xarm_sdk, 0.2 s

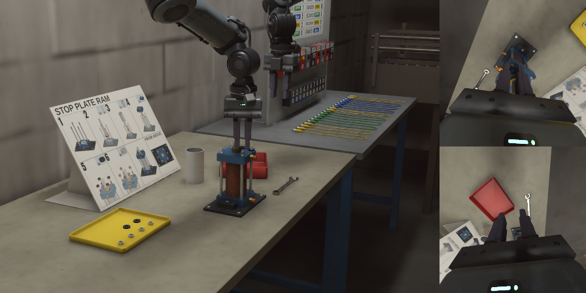R 304 -312 255, 0 0 -100, -100 0 0, 30. L 274 30 181, 0 0 -100, 91 41 0, 16. Base. Camera -311 1336 564, 43 -86 -26, -89 -45 1
right.set_servo_cartesian([303.7, -311.7, 255.3, 179.9, 0.2, -90.0])
right.set_gripper_position(271)
left.set_servo_cartesian([273.9, 29.9, 180.9, 179.9, 0.3, 114.5])
left.set_gripper_position(145)
base.move(0.0, 0.0, 0.0)

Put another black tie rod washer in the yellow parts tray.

right.set_servo_cartesian([303.7, -311.6, 255.0, 179.9, 0.2, -90.0])
left.set_servo_cartesian([283.4, 44.4, 192.2, 179.9, 0.2, 113.5])
left.set_gripper_position(109)
base.move(0.0, -0.1, 0.0)
